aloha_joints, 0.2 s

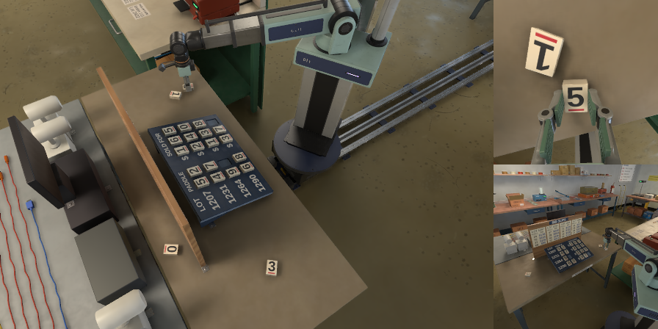R joints 57 84 94 94 0 -84 -6, 403 -539 24, 0 0 -100, -78 -63 0, 33. Torso joints 682. Base. Camera 1271 192 1100, -47 -23 -85, -44 90 0
[0.990, 1.462, 0.094, 0.094, 0.000, -1.465, -0.097, 0.34, 0.682, 0.000, 0.000, 0.000]

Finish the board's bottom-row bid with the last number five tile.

[0.976, 1.490, 0.090, 0.090, 0.004, -1.488, -0.087, 0.00, 0.682, 0.000, 0.000, 0.000]
